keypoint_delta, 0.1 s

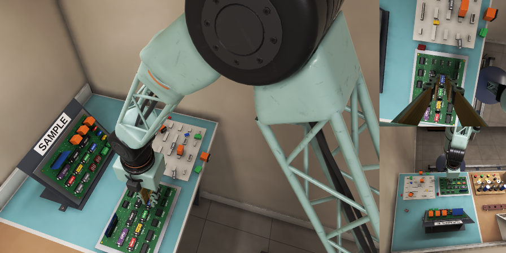R -142 859 396, 0 100 0, 95 0 -30, 19. Camera 907, -1 77 64, 100 1 0

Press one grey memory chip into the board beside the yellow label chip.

R510484513503500504503500508
